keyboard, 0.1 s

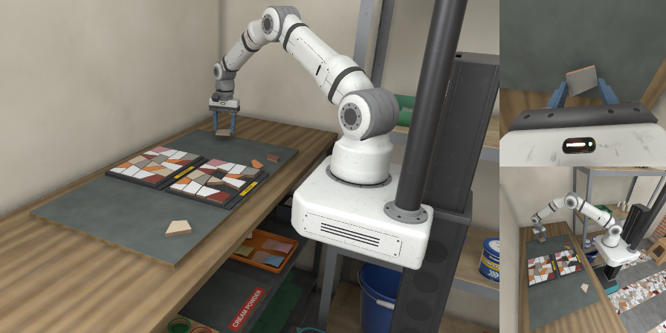R -81 514 1527, 0 100 0, -97 0 23, 58. Base. Camera 573, 1 40 92, 100 -4 0

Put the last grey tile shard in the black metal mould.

> d1 r5 s25 e9 x6
